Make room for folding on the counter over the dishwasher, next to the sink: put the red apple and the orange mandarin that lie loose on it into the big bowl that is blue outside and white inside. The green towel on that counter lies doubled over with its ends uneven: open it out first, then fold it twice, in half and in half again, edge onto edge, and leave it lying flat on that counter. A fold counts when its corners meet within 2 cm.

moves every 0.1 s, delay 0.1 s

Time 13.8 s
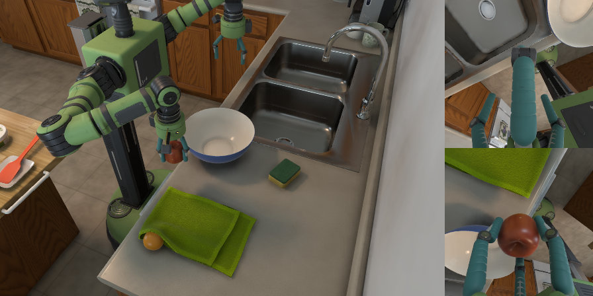C544 R464682433500600500415500448062e401641408 L509657528501600500460500408102e507621595

R543497545
R543500545
R542501546
R542501545
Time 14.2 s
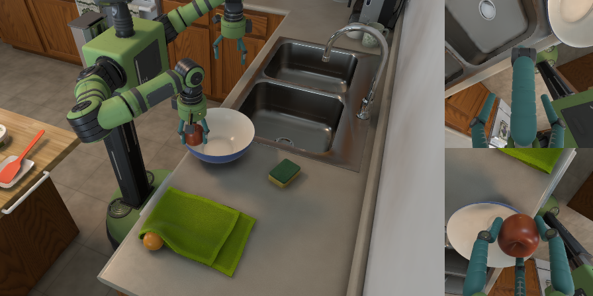C544 R479679449499600499415499448062e420634413 L509657528500600500460500408102e507621595

R542503545
R539514541
R533527536
R522543523e526515514
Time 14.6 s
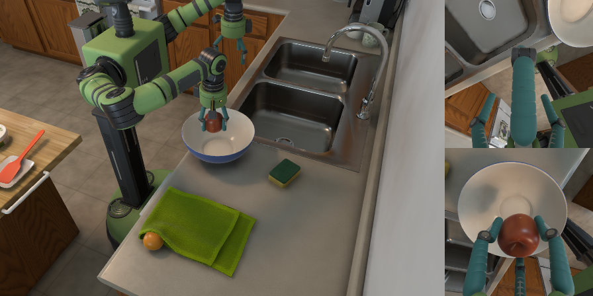C544 R494681465499600499415499448062e439632423 L509657528501600500460500408102e507621595

R511553511e515521505
R503553502e506523498
R499546499e503521497
R499535499
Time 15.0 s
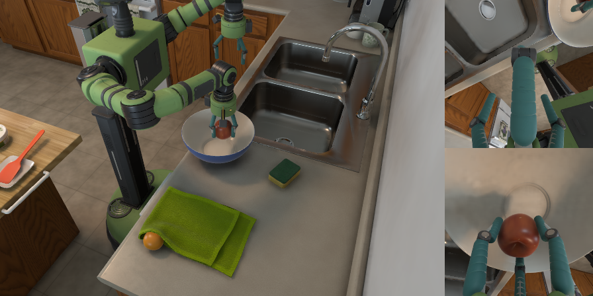C544 R500697471499600499415499448062e446638427 L509657528500600500460500408102e507621595

R499525500500500500518
R500514500
R500506500
hold
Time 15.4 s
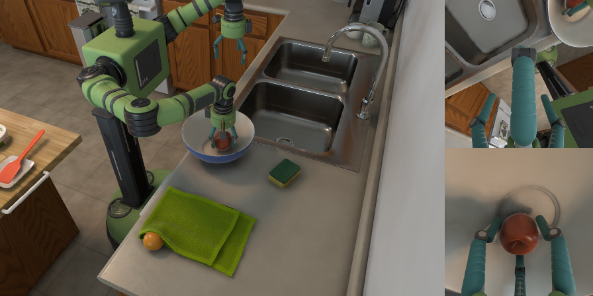C544 R500708471500600500414499448076e447643426 L509657528500600500460500408102e507621595

hold
hold
hold
hold
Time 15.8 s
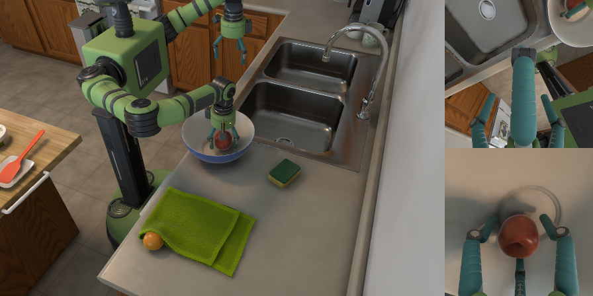C544 R500708471500600500415500448080e447643426 L509657528500600500460500408102e507621595

hold
R500491500
R500480500
R501464500
